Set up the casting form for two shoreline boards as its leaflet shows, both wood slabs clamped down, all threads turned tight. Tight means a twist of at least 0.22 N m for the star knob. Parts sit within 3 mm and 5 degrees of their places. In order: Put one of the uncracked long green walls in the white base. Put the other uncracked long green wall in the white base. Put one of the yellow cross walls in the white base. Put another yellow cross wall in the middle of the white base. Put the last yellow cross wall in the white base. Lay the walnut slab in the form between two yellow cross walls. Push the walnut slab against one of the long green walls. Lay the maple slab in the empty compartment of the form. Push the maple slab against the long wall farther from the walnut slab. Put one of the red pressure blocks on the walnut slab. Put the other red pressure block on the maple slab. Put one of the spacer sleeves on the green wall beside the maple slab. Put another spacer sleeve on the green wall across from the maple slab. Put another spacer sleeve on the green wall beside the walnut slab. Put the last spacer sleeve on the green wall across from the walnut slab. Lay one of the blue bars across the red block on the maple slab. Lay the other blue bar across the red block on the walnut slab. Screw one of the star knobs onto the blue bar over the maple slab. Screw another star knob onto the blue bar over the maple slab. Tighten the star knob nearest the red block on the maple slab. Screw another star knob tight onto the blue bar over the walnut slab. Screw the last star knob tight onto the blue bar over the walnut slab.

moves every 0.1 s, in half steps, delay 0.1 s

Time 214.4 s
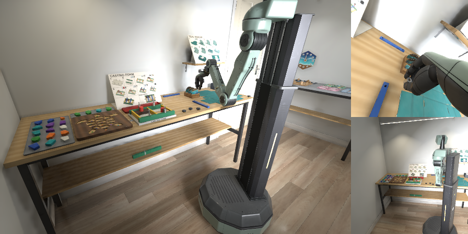C523 R563589636498600504463496593008t520541648i530569650m508568650r486552567e601589546

B500500438
R502500500 B500500436
B500500435
B500500435
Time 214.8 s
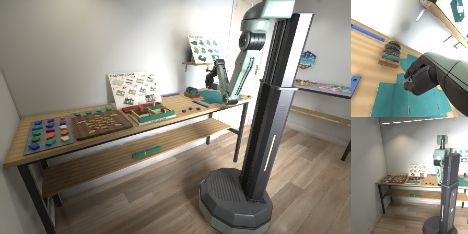C523 R591590649499600504484496599008t520541648i530569650m508568650r486552567e610589553

R500498500 B500500437
B500500440
B500500443
B500500448
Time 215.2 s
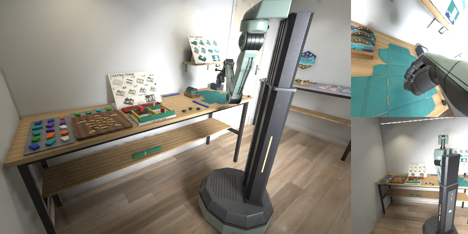C523 R618589655500600504503496600008t520541648i530569650m508568650r486552567e617589557

B500500453
B500500459
R498500500 B500500465
B500500473
